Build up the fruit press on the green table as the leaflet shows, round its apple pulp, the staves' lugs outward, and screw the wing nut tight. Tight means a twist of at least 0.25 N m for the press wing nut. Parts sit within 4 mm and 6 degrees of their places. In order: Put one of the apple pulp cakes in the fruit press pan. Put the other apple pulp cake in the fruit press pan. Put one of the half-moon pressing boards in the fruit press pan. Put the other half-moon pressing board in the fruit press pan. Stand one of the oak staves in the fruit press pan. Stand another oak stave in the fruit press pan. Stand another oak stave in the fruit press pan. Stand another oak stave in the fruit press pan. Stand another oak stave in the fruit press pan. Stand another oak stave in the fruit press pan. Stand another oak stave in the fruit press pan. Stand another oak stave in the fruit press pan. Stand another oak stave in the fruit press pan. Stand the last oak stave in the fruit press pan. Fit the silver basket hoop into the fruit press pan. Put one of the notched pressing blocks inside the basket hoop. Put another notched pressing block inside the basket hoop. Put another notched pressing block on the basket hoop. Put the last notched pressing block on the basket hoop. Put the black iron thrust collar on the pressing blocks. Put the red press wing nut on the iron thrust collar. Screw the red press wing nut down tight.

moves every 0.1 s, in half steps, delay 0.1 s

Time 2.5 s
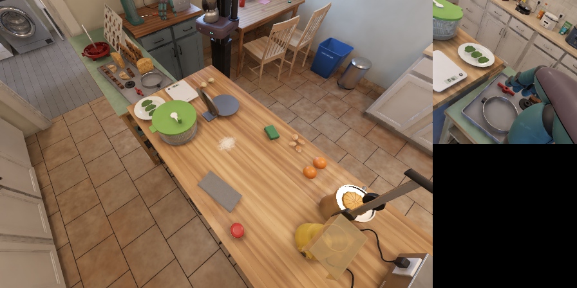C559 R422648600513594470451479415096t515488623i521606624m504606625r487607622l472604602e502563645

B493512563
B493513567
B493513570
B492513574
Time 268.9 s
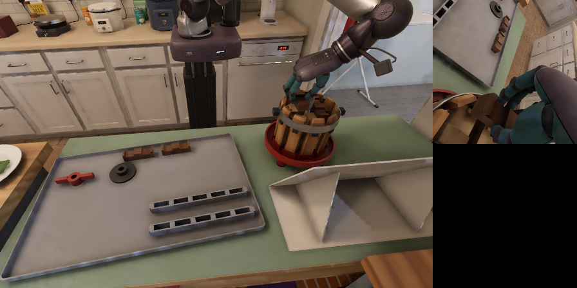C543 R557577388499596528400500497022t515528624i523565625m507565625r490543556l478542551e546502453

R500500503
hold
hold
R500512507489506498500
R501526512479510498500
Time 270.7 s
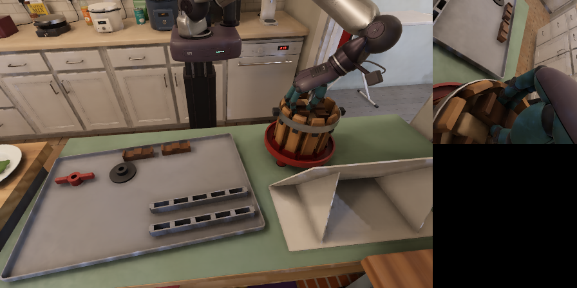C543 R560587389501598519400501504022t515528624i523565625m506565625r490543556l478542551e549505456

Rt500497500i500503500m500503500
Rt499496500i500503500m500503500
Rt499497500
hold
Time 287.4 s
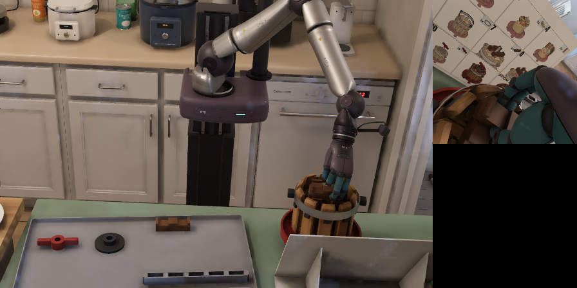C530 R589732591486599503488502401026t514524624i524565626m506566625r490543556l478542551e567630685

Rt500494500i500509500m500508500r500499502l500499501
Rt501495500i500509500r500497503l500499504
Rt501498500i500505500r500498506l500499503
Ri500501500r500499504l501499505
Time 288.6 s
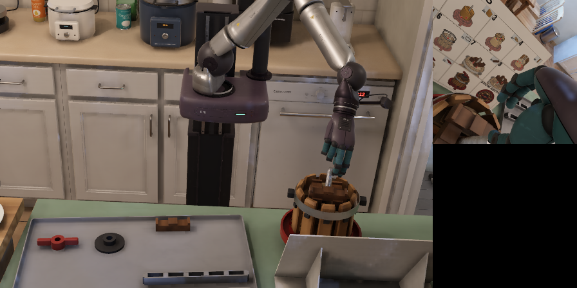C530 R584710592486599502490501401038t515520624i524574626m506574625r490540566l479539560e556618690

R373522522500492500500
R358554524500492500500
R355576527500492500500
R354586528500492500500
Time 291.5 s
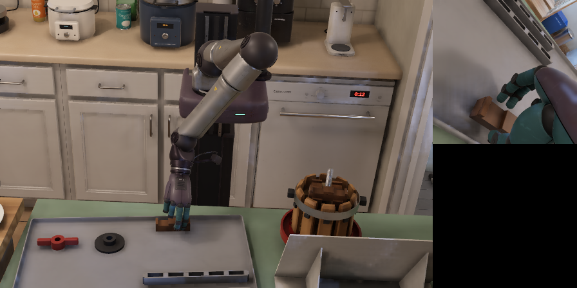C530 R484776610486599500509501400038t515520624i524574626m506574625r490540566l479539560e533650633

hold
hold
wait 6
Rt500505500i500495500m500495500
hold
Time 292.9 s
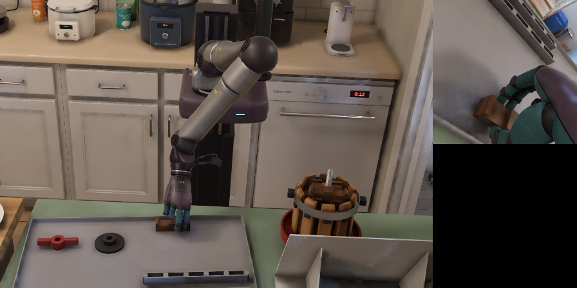C530 R484777610486599499509501400026t515526624i524567626m506567625r490540566l479539560e533652632

Rt501508498i499496499m499497499l500500499
Rt502518495i499492497m499495497r500500497l500500497
Rt502525492i498489496m500492495l501500497
Rt502523493m500491496r500500497
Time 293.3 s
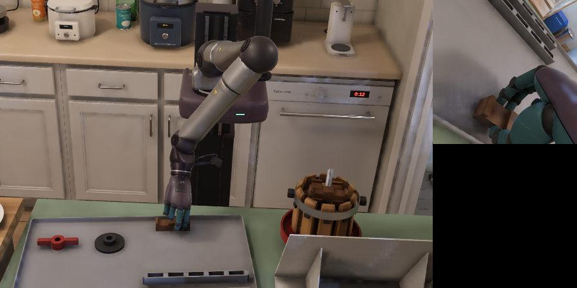C530 R484777610486599499509501400023t515526624i524565626m506565625r490540565l478539559e533652632

R499490501i498488496m500490496r500500497l501501498
R499474501i499488497l500500498
R499456501r500500497l500500498
R500446503r500500497l500500498e501446531
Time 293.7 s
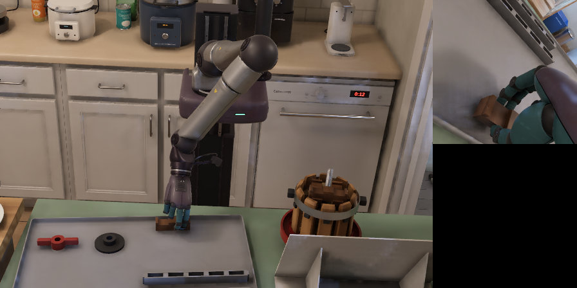C530 R484776610486599499509501400022t515528624i524565625m507565625r490540561l479540555e533651633

R500450503
R499466501r500501498l500501498
R499484501
hold
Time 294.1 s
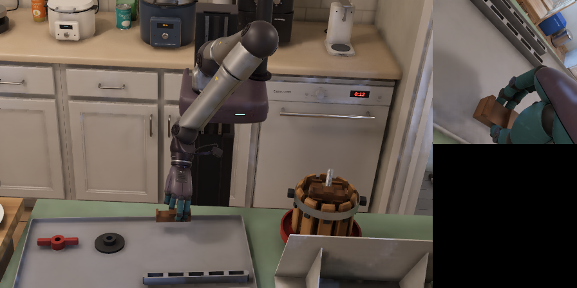C530 R484768610486599499509500400022t515527624i524565626m507565625r490540558l479540553e533643637

Rr499501499l500501499
hold
R503494500500496500500
R524478494500480500500t503522493m499490497r500501499l500500499
R553458488500458500500
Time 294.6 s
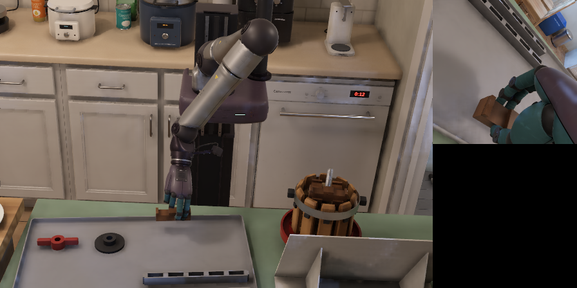C530 R484767610486599499509501400022t515527624i524565626m507565625r490542557l478542552e533642638

R589434488500432500500e505432554
R617416493500412500500e505414575
R637406507500402500500e506408591
R645402519499400499500e501408603
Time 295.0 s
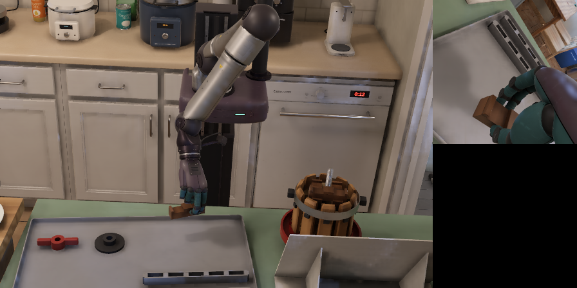C530 R499757607487599494546501411022t515527624i524565626m506565625r490542556l478542551e534629649

R647400530499400499500e498414609
R648400537501402499500e496422610
R646400544501402499500e494432607
R646400547501402499500e493444600
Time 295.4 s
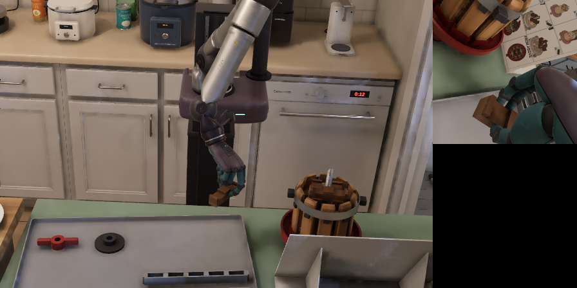C530 R521743610492599488583500444022t515527624i524565626m506565625r490542556l478542551e534618663

R643404550501402499500e493458586
R640410549500402500500
R635434546501402501500
R629458540501402501500
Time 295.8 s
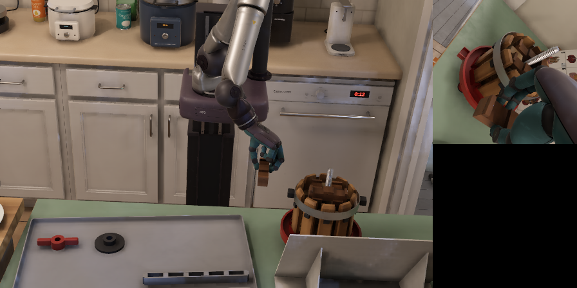C530 R545727617499599486600500495022t515527624i524565626m506565625r490542556l478542551e533610678

R623478530503400500500
R615490518501398499500
R602496503501396499500
R587498487501396499500
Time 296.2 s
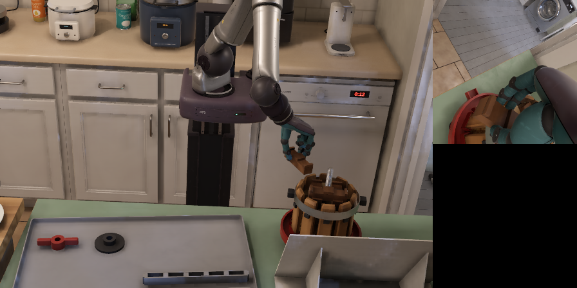C530 R566722622506599488587501550022t515527624i524565626m506565625r490542556l478542551e539613677

R567498464501396499500
R549498446501398499500
R526500436500412500500
R512502438500430500500
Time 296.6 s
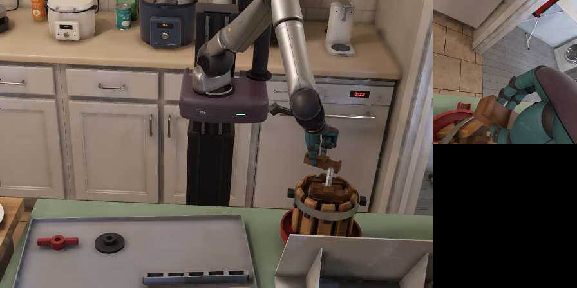C530 R579722617512599493544501590022t515527624i524565626m506565625r490542556l478542551e548623666

R503502458500456500500
hold
hold
hold
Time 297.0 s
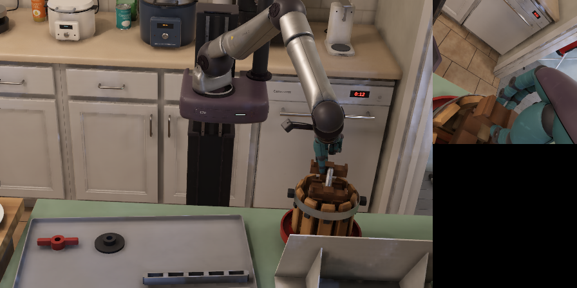C530 R581722609513599498514500599022t515527624i524565626m506565625r490542556l478542551e552632658

R499498501
hold
R500510500486500499500
R500532500462500502500
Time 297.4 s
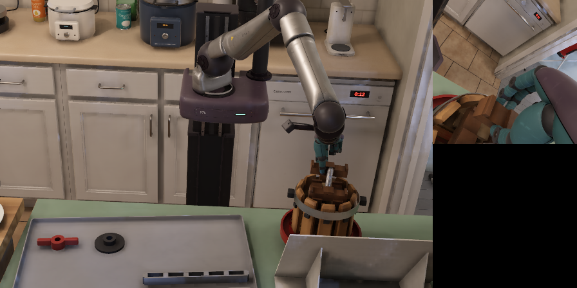C530 R581722608513599497513501599022t515527624i524565626m506565625r490542556l478542551e552633658

R501544501453500501500
R500542503464498502500
R497530503
R497516505494500500500
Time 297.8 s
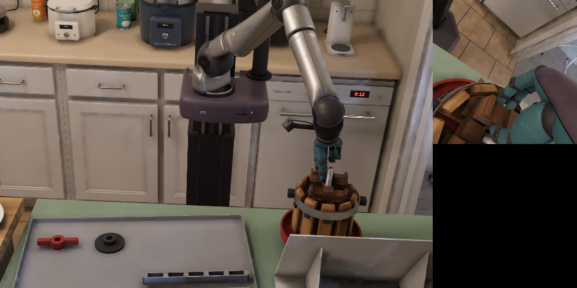C530 R582730608512596476512522597022t515527624i524565626m506565625r490542556l478542551e554629665

R497508503510500499500
R499504499527500497500
R496506493537500497500
R496506490534500496500
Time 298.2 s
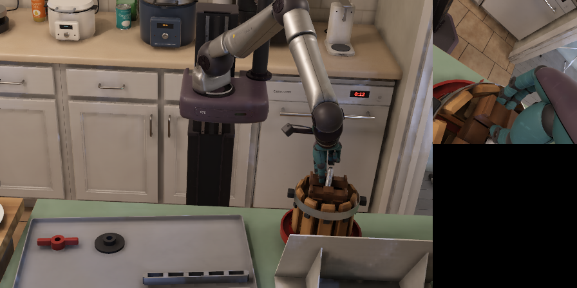C530 R582731608512598484512515598022t515527624i524565626m506565625r490542556l478542551e554631663

R496504493523500496500
hold
hold
hold
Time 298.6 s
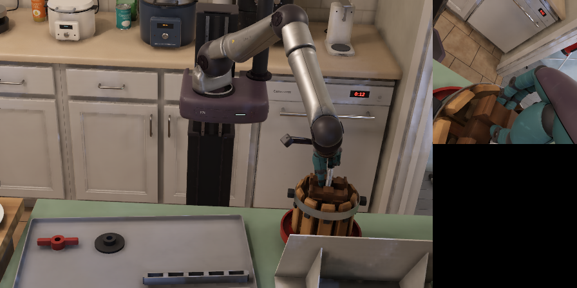C530 R581732607514599497513502599022t515527624i524565626m506565625r490542556l478542551e554637655

hold
Rt503517495i498491497m500492497
Rt501506499i499497499m500497499
R497498503500500500500t500499500i500501500m500501500
Rt500497500i500503500m500503500
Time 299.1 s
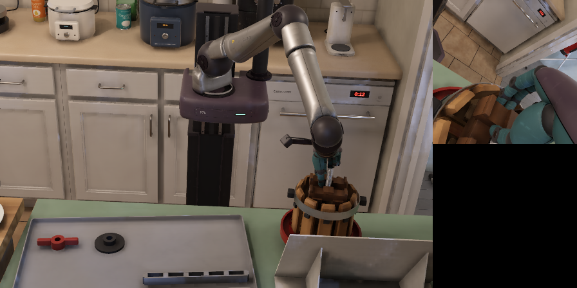C530 R582732607515599497513501599024t516526624i524565625m507566625r490542556l478542551e554637654

Rt500496500i500505500m500505500
Rt500492500i500510500m500508500r500500503l501499504
Rt500495500i500507500r500499504l500499503
Rm500503500r500498507l501498506
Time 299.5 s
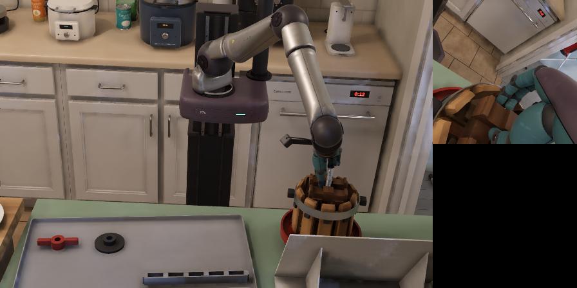C530 R581732607514599497513501599034t515522624i524571626m507571625r490542557l478541552e554637654

R499494501r500500504l500499503
R499464501i500499500r500501503l500500503
R499426501r500500502l500500502
R496392501
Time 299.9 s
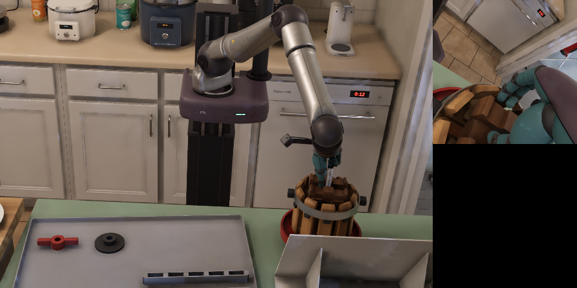C530 R581731607514599497513501599040t515519624i524575626m507574625r490542563l478540557e553637655

R490376504500502500500
R472398501501506501500r500499501l501500501
R449434497501514501500
R411482490503524503500r500500501
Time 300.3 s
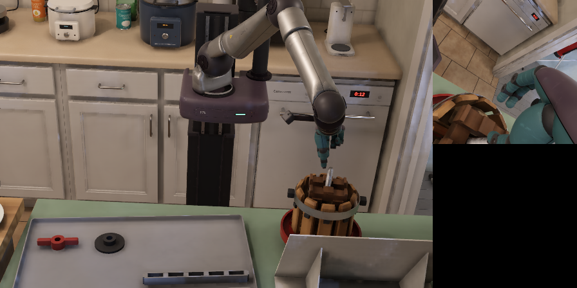C530 R580713607514599497514501599040t515519624i524574626m507574625r490541565l478539559e550629659

R378520486501532504500r500500501
R354548483501538504500
R342562482501542504500
R337566482501544504500
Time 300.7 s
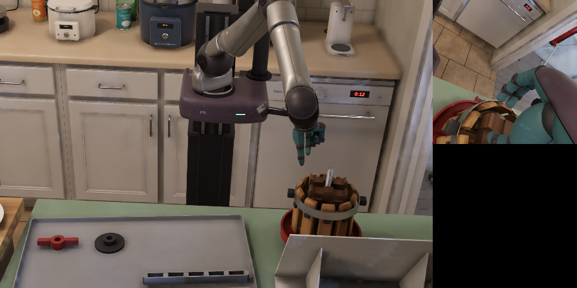C530 R563713604512599496529501596040t515519624i524574626m507574625r490540566l479539559e544626659

R335568483501544504500
R335568483504544504500
R335570483504542504500
R335570480504542504500
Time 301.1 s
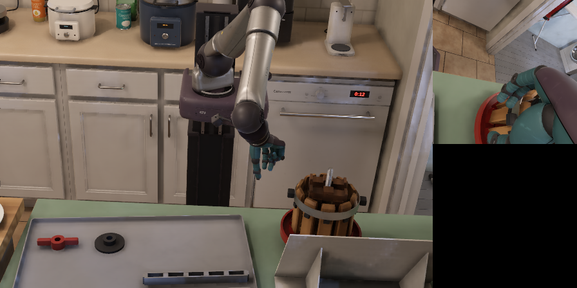C530 R537725601508599494552500585040t515519624i524574626m507574625r490540566l479539559e536627652

R335570480503544503500
R337570482503544503500
R335570483503544503500
R335570480503542503500
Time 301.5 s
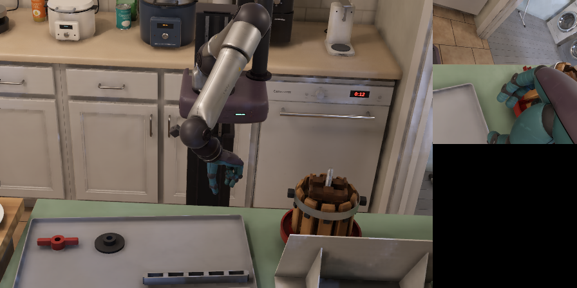C530 R510736598505600495571499570040t515519624i524574626m507574625r490540566l479539559e525634641

R335570480503542503500
R335570480503544503500
R335570483503544503500
R337570482503544503500
